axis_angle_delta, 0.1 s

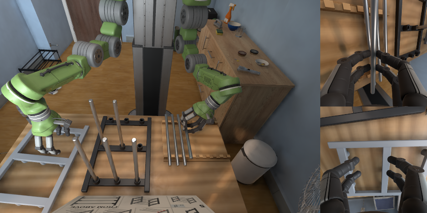R 641 -351 96, 0 0 -100, 100 -9 0, 61, tips 18 -39 147, 18 39 147, -18 39 147, -18 -39 147. L 532 160 71, 12 -53 -84, -10 -85 52, 6, tips 18 10 145, 18 -12 146, -18 -12 146, -18 10 145. Base. Camera 1008 -4 666, -71 6 -70, 2 100 6

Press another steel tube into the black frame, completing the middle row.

right position: 0.0 0.0 0.0; rotation: 0.20 -0.98 0.01 0.1; gripper: 6.2; thumb: 0.0 0.0 0.0; index: 0.0 0.0 0.0; middle: 0.0 0.0 0.0; ring: 0.0 0.0 0.0
left position: 1.1 -2.7 3.2; rotation: -0.27 -0.92 -0.29 13.7; gripper: 0.0; thumb: 0.0 -2.4 -1.4; index: 0.0 3.5 -2.2; middle: 0.0 3.4 -2.2; ring: 0.0 -3.3 -2.0
base: 0.0 0.0 0.0
